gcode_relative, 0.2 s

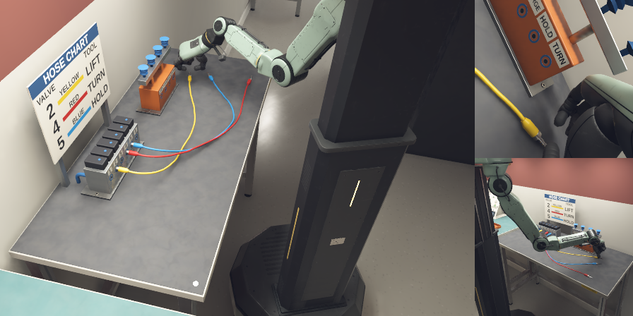R 620 383 36, 36 2 -93, 6 100 4, 15, tips 22 32 128, 23 80 130, 8 52 90, -13 49 79. Base. Camera -889 510 976, 71 -16 -69, -18 -98 5

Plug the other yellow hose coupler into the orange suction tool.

G91 G1 X-7.5 Y2.3 Z-5.1 A-0.4 B1.0 C-0.7 S13.5
M100 (thumb) 0.3 3.1 -0.5
M100 (index) 0.9 -3.8 -0.9
